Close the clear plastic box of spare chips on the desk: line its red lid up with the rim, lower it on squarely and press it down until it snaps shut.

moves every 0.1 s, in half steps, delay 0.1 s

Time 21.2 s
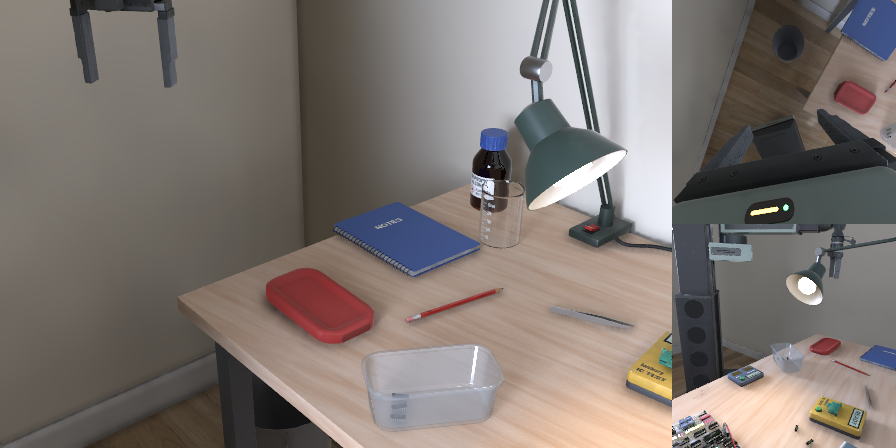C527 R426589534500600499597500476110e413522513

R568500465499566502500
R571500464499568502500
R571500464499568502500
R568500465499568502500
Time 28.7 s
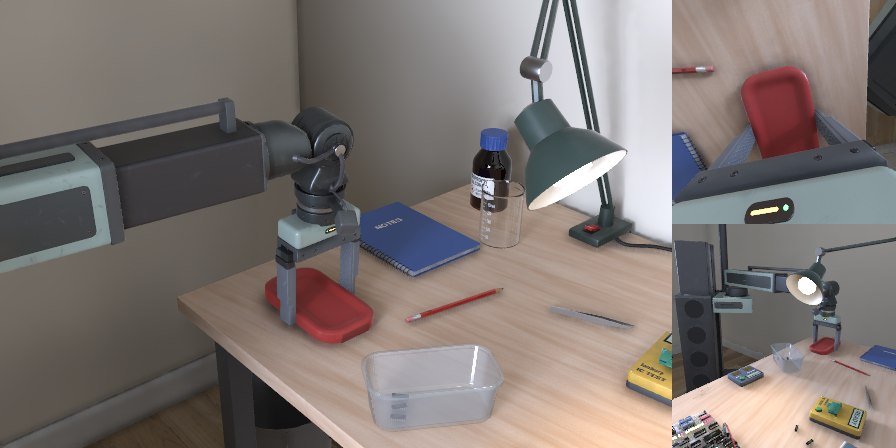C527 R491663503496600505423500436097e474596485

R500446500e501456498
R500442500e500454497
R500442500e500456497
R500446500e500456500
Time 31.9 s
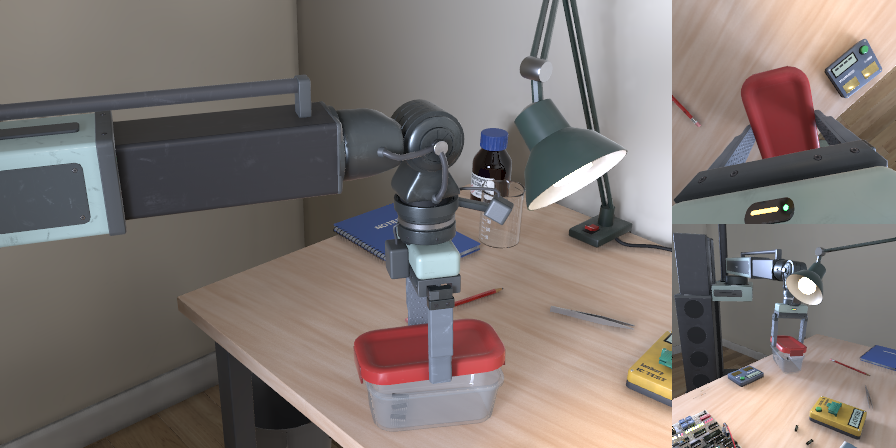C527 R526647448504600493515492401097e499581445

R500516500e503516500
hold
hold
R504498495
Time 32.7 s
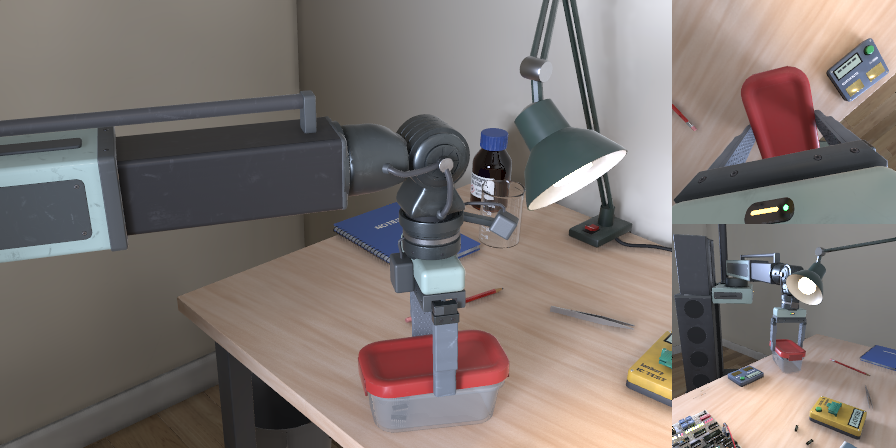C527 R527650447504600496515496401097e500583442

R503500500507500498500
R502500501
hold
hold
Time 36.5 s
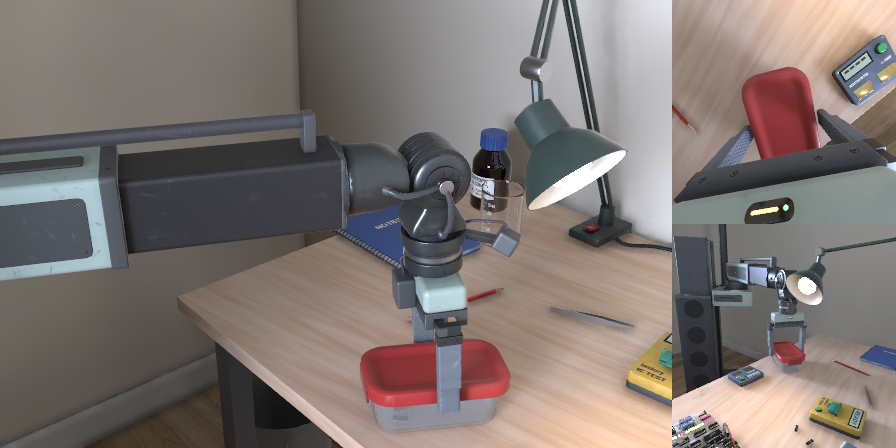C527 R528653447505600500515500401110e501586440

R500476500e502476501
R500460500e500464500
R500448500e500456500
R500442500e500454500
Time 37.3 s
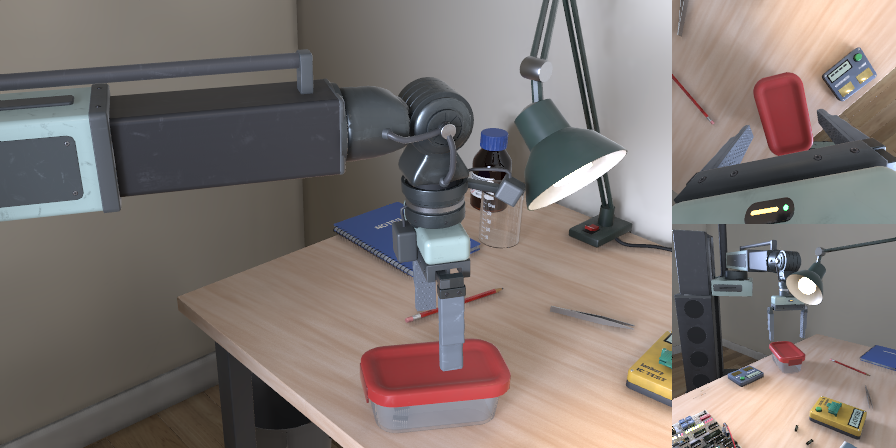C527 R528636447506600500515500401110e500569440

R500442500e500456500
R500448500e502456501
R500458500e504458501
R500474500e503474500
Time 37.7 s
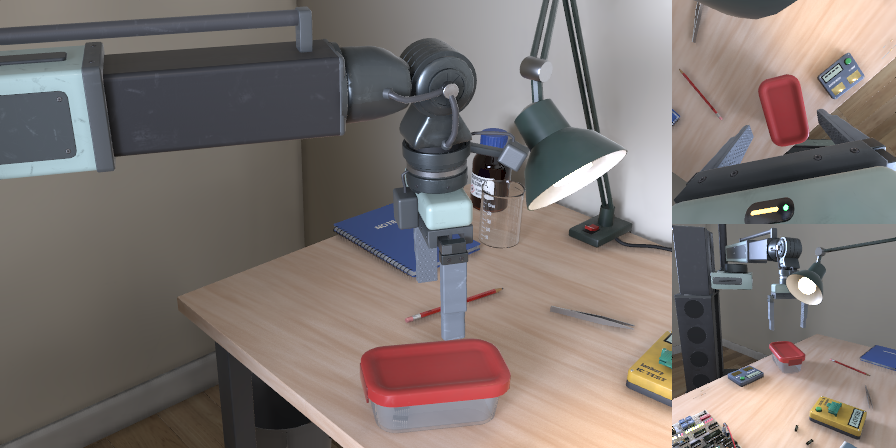C527 R528627447506600500515500401110e500562440

hold
R500502500
hold
hold
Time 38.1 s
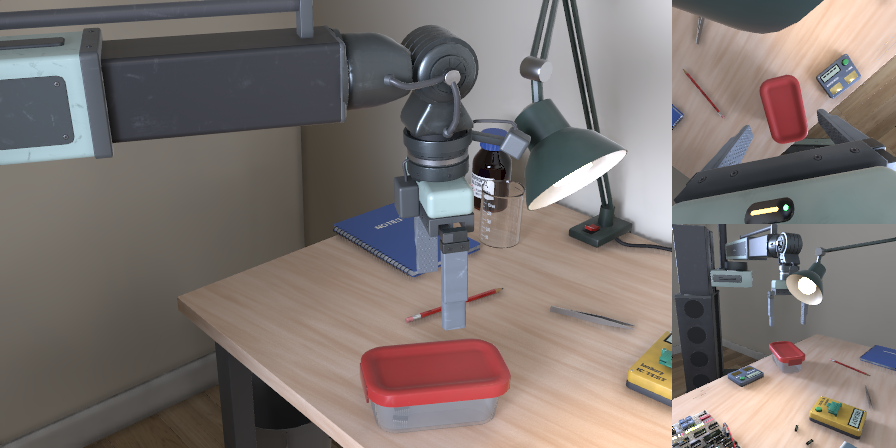C527 R528625447505600500515500401110e501558440

hold
hold
hold
hold
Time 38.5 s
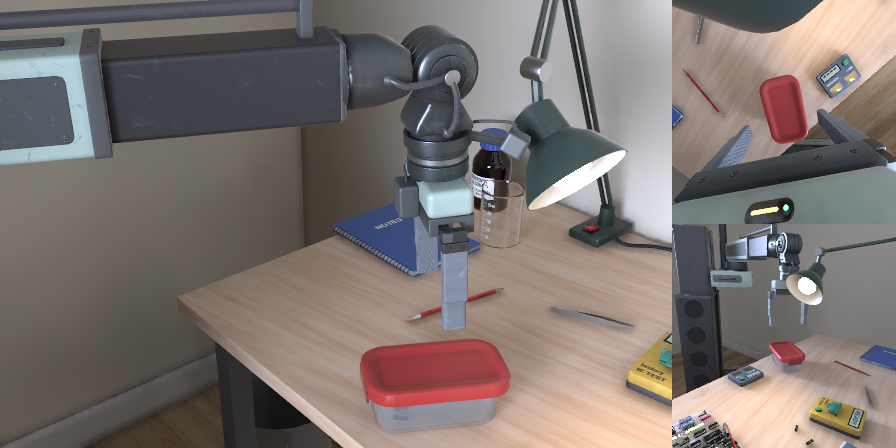C527 R528625447505600500515500401110e501558440

hold
hold
hold
hold
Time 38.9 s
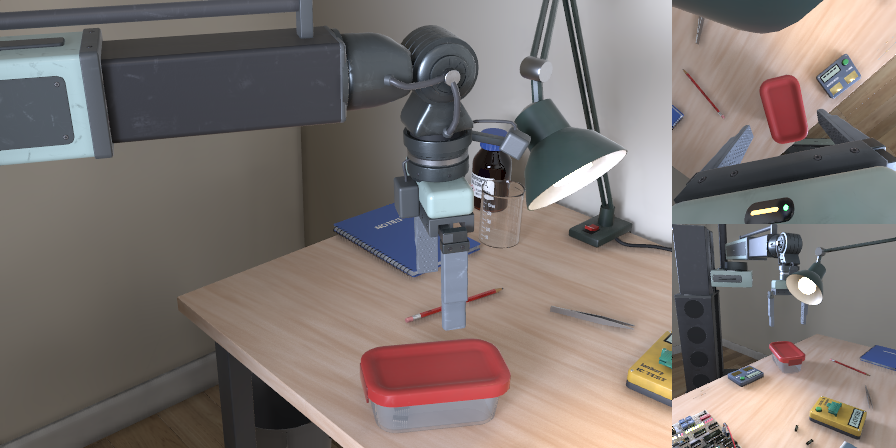C527 R528625447505600500515500401110e501558440

done
